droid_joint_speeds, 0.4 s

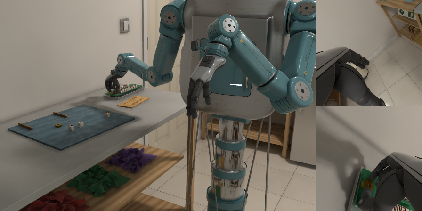R joints -10 17 115 80 9 -65 -6, -164 -712 875, 0 1 -100, -30 -95 -1, 10, tips 17 30 106, 18 65 107, 6 43 71. L joints 47 6 -41 113 10 -115 44, 470 56 1106, 0 0 -100, -100 0 0, 96, tips 15 12 123, 21 -106 124, 4 -106 125. Torso joints 415. Base. Camera 1332 414 1406, -83 -47 -31, -49 87 0

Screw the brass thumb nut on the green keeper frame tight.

[0.66, 0.49, 0.04, -0.36, -2.03, -0.30, 2.17, 1.00, 0.001, 0.004, 0.000, 0.000, -0.005, 0.001, 0.000, 0.000, -0.009, 0.00, 0.00, 0.00, 0.00, 0.00, 0.00, 0.00, 0.00, 0.000, 0.000, 0.000, 0.000, 0.000, 0.000, 0.000, 0.000, 0.000, 0.000, 0.000, 0.000, 0.000]
